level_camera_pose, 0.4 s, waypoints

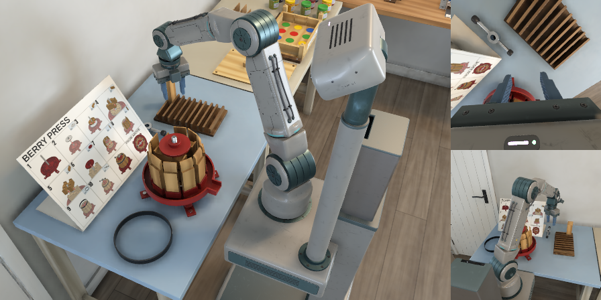R -179 946 1144, 0 100 0, 90 0 44, 51. Base. Camera 1146, 0 73 68, 100 0 0
R455736536500600500590500544051 B500500500

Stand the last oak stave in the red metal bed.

R448736566499600500554500584054
